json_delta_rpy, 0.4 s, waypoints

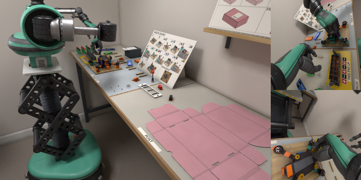R 359 137 112, 0 0 -100, -74 67 0, 6, tips 16 34 124, 24 57 125, 6 55 125, -10 42 56, -22 42 51. L 384 353 185, 0 0 -100, -64 77 0, 21, tips 15 -22 125, 16 -72 125, 6 -44 75, -10 -40 66, -21 -39 60. Base. Camera 2 -1163 494, 40 79 -47, 89 -46 -1

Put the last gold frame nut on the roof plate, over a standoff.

{"right": {"position": {"x": 0.5, "y": -1.3, "z": -3.6}, "rotation": {"roll": 1.5, "pitch": -0.5, "yaw": 0.0}, "grip": 0.00, "thumb": {"thumb_x": 0.8, "thumb_y": 11.4, "thumb_z": -3.4}, "index": {"index_x": -1.5, "index_y": -4.9, "index_z": -1.8}, "middle": {"middle_x": -0.4, "middle_y": -5.1, "middle_z": -2.8}, "ring": {"ring_x": -0.2, "ring_y": 0.2, "ring_z": -0.1}, "little": {"little_x": 0.5, "little_y": -0.4, "little_z": 0.3}}, "left": {"position": {"x": -0.3, "y": 0.1, "z": 0.0}, "thumb": {"thumb_x": 0.1, "thumb_y": 0.0, "thumb_z": 0.0}, "index": {"index_x": -0.1, "index_y": 1.0, "index_z": 0.1}, "middle": {"middle_x": -0.8, "middle_y": 0.0, "middle_z": 0.5}, "ring": {"ring_x": -0.1, "ring_y": -0.1, "ring_z": 0.5}, "little": {"little_x": 0.3, "little_y": 0.1, "little_z": 0.1}}, "base": {"forward": 0.1, "left": 0.0, "turn_left": 0.0}}
